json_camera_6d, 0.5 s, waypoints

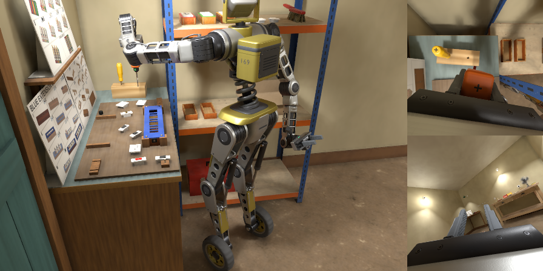R 535 21 1495, 43 -8 -90, -78 48 -41, 40. L -366 -422 1689, 4 64 76, 100 4 -9, 42. Base. Camera 1504, -1 -88 -47
{"right": {"position": [0.535, 0.021, 1.495], "rotation": [-0.463, -0.875, -0.141, -0.777, 0.477, -0.410], "gripper": 0.040}, "left": {"position": [-0.366, -0.422, 1.689], "rotation": [0.085, -0.763, 0.640, 0.995, 0.037, -0.089], "gripper": 0.042}, "base": [0.000, 0.000, 0.000]}

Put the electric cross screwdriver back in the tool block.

{"right": {"position": [0.536, 0.021, 1.495], "rotation": [-0.462, -0.875, -0.141, -0.777, 0.477, -0.411], "gripper": 0.040}, "left": {"position": [-0.390, -0.447, 1.749], "rotation": [-0.055, -0.770, 0.636, 0.998, -0.029, 0.051], "gripper": 0.032}, "base": [0.000, 0.000, 0.000]}
